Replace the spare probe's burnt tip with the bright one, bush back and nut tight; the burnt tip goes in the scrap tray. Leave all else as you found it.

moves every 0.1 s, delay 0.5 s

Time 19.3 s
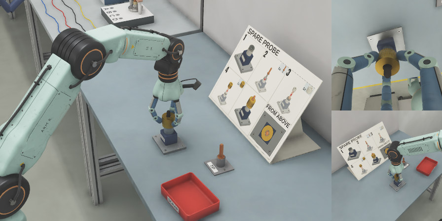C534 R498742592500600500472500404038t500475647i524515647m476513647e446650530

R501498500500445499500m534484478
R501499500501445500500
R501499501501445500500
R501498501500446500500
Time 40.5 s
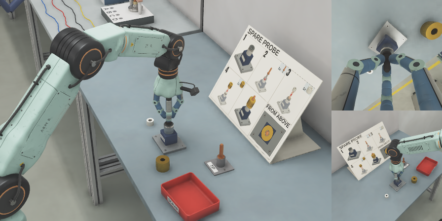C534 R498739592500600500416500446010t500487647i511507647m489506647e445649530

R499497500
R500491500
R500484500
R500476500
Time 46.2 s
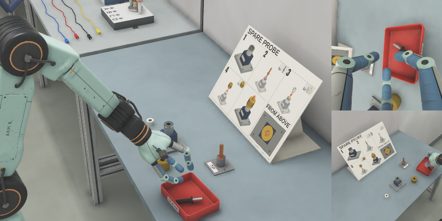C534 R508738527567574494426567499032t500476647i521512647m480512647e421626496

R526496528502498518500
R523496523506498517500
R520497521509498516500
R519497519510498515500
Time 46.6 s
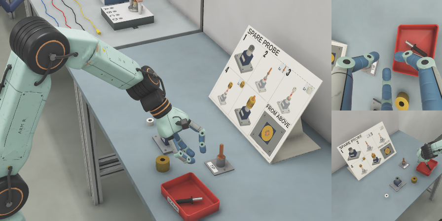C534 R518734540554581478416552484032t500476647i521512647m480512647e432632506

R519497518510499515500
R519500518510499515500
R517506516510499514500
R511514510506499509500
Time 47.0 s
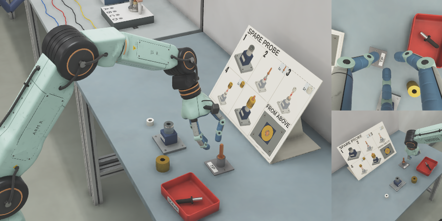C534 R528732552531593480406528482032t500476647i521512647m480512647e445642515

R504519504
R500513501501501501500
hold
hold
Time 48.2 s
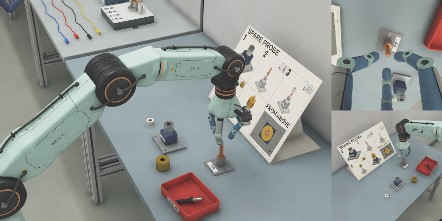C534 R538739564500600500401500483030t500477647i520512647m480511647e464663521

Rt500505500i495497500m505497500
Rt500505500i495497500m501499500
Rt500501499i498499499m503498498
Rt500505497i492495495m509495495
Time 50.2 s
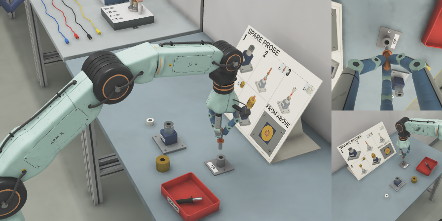C534 R536732565500600500402500481006t500489646i511506646m491505647e463661521

R459494529500490501500
R460497528500490500500
R463499526500491500500
R477507517500494501500
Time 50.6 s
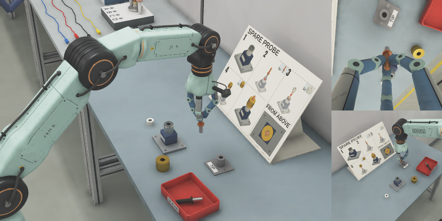C534 R520726576501600500405501467006t500489646i511506646m491505647e454652523

R491514507
R498510501
R499503500
hold
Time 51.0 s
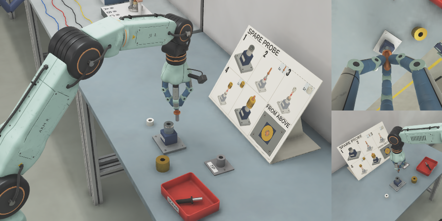C534 R503724589501600500412501453006t500489646i511506646m491505647e445647526

hold
R501501500501499501500
R501503500501499502500
R500506500500500502500i483492490m516490489
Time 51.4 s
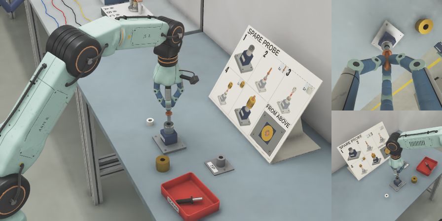C534 R498728592500600500414500450006t500489646i511506646m491505647e443647528

R500508500
R500511500
R500515500
R500516500
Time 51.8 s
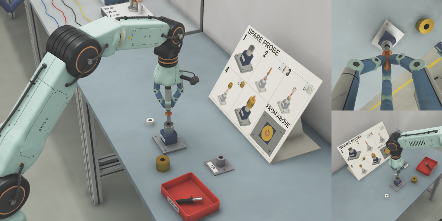C534 R498729592499600501414500449006t500489646i511506646m491505647e443647528

R501515500
R500509499
R500503500
hold
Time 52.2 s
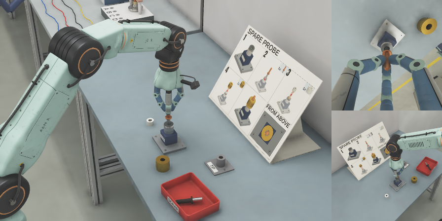C534 R498733592498600501414498449006t500489646i510506646m491505647e445648529

hold
R500502500500501500500t500506497i492496496m509495495
R500501500500502500500t500499500i499500500m501500500
Rt500498500i502501500m498501500
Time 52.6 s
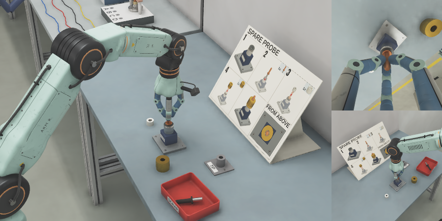C534 R498738592498600501414498449006t500489646i510506646m491505647e446650530

Rt500496500i503502500m497502500
Rt500490500i509505500m490506500
Rt500482500i516509500m483510499
Rt500486500i512507500m486508499
R500498500i507504500m492505500
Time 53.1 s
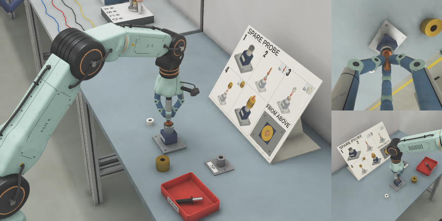C534 R498738592498600501413499450007t500489646i511506646m490505647e446650529

R500490500
R499481501
R497473504500499500500
R494469510500498500500
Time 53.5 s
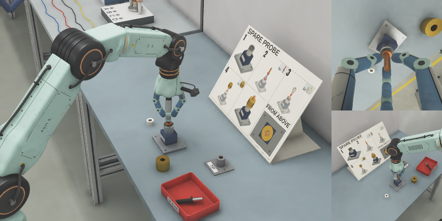C534 R498738592498600501413498451027t500478646i519511646m482510647e446650530

R486483523500495500500
R479502535500492499500
R476514541499491499500
R476518541500491499500
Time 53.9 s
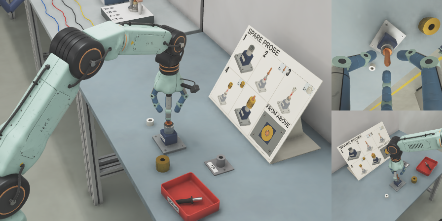C534 R498734592498600501413499451044t500470646i526515646m474515647e445649529

R478525536500492499500
R482533529500493499500
R490540518
R497542507501498500500
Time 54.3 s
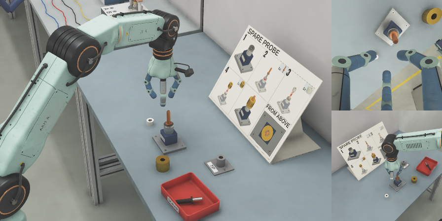C534 R493727602498600501417499444044t500470646i526515646m474515647e442650533

R499534501501499500500
R500523500
R500512500
hold
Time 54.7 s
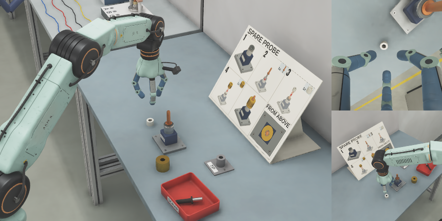C534 R483738618500600499424499434044t500470646i526515646m474515647e441658545

hold
hold
R500507500t500504500i496498500m505497500
R501514499
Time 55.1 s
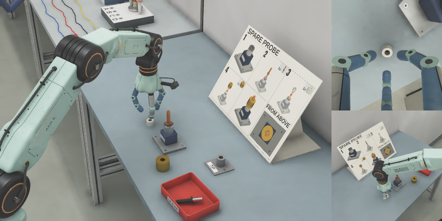C534 R482753620500600500426500433044t500470646i526515646m474515647e442663548

R501516499t500504500i496498500
R500515500t500504500i496497500m505497500
R500511500t500504500i496497500m505497500
R500507500t500504500i496497500
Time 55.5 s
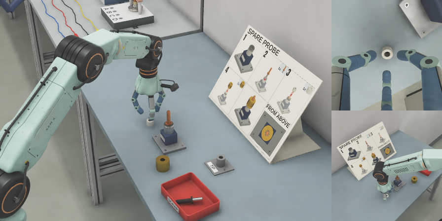C534 R482754620500600500426500433044t500470646i526515646m474515647e442663548

Rt500504501i496498500m505497500
Rt500504501i496498500m505497500
Rt500504500i496498500m505497500
Ri499500500m501500500
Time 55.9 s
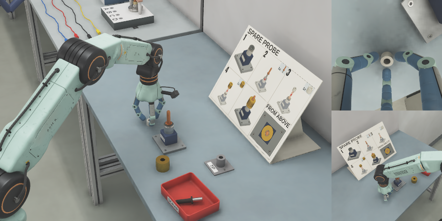C534 R482761619500600500426500433032t500476646i521512647m480512647e443666549

Rt500505497i494496497m507496496
Rt500510495i488493493m513493492
Rt500513494i483490490m518490489
Rm516490490
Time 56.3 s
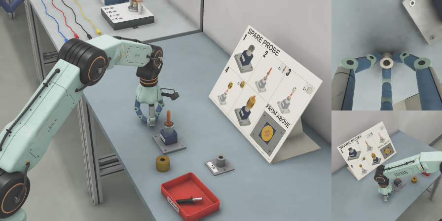C534 R483762619500600500426500433022t500480647i517510647m484509647e444666550

R500499500m516491491
R500497500
R500490500
R500482500
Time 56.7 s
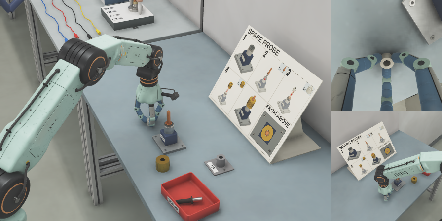C534 R483762619500600500426500433019t500482646i516509646m486508646e444666550

R500469500
R500458500
R501452498
R503452495500501500500
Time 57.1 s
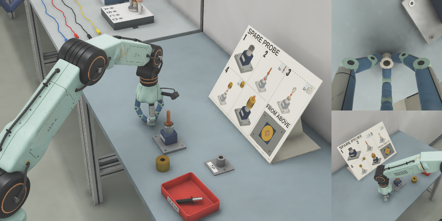C534 R482761619500600500426500433019t500482646i516509646m486508646e443666549

R509457485500503500500
R516464473499506500500
R521475464499508501500
R524484460500508501500
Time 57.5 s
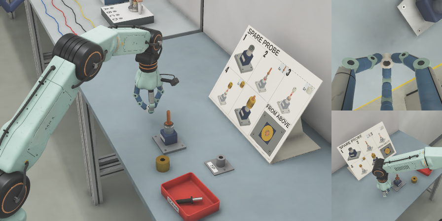C534 R483746619500600500425500433019t500482646i516509646m486508646e442661547

R524489459500508500500
R522493463499508500500
R515504476499505500500
R507513489500502500500
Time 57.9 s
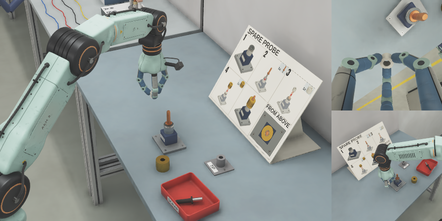C534 R488728611500600500421501438019t500482646i516509646m486508646e441654540

R502511497
hold
hold
hold
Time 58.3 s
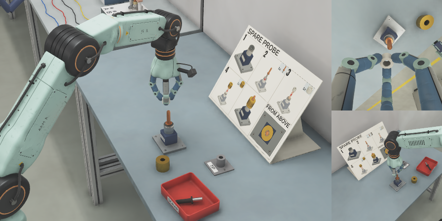C534 R497724594500600500414500448019t500482646i516509646m486508646e442647529

R499502499
R499503499
R500505500
R500508500
R500510500i483492491m515491491
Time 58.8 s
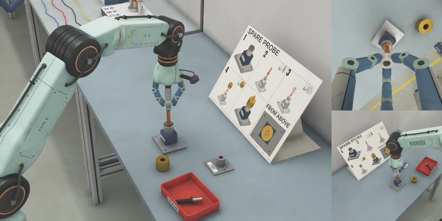C534 R498728592500600501414500449019t500482646i516509646m486508646e443647528

R500511500
R500516500
R500521500
R500520500
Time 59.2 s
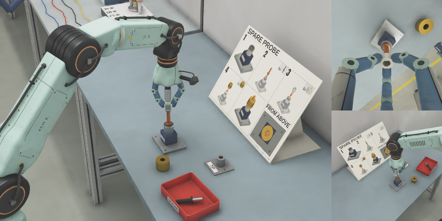C534 R498729592500600500414500449019t500482646i516509646m486508646e443647528

R500516500
R500508500
R500502500
hold
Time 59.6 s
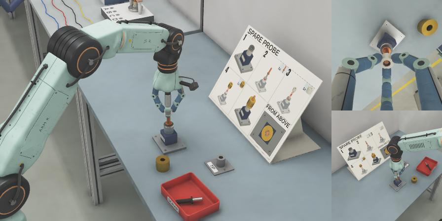C534 R498735592500600500414500449019t500482646i515509646m486508646e444648529

hold
R500501500500502500500t500506497i492495496m508495496
Rt500499500i499500500m501500500
Rt500498500i502501500m498501500
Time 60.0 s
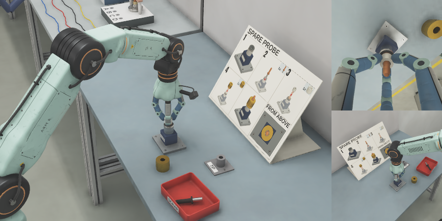C534 R498741592500600500414500449019t500482646i515509646m486508646e445650530

Rt500496500i503502500m497502500
Rt500490500i509505500m490506500
Rt500480500i518510500m481511500
R500499500t500485500i514508500m485509500
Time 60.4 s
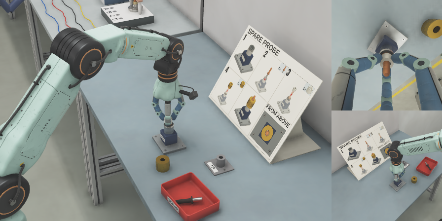C534 R498741592500600500413500450019t500482646i515509646m485508646e445650530

R500497500i509505500
R500490500t500498500
R500481500
R500471499
